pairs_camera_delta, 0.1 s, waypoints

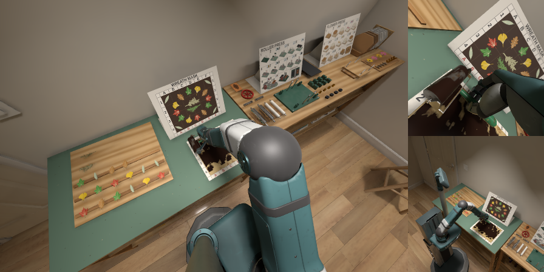R 2 15 834, 14 43 89, -50 -75 43, 10, tips 16 33 124, 24 58 125, 7 58 125. Base. Head 58 60. Camera 788, 0 -50 -87

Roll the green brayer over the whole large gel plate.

position x=+107 y=-45 z=+30 rotation rx=+4.4 ry=+6.6 rz=-3.8 grip=-10 thumb thumb_x=+1 thumb_y=+23 thumb_z=-8 index index_x=-2 index_y=-11 index_z=-4 middle middle_x=-2 middle_y=-10 middle_z=-5 | base forward=+1 left=+0 turn_left=+0.0 | head pan=-0.9 tilt=-0.1
